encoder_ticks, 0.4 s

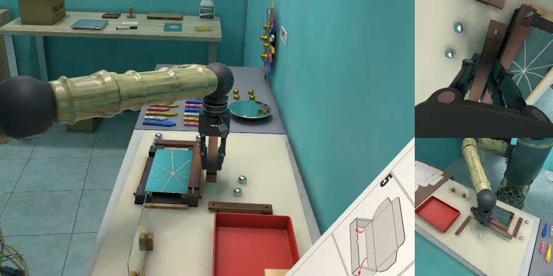R joints 117 18 63 73 -60 -83 -43, 878 -25 88, -1 0 -100, -100 1 1, 28. Torso joints 407. Base. Camera 866 -1093 694, 0 89 -45, 100 2 3
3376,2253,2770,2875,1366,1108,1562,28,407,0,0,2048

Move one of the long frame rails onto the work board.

3334,2228,2757,2829,1348,1138,1542,23,407,0,0,2048
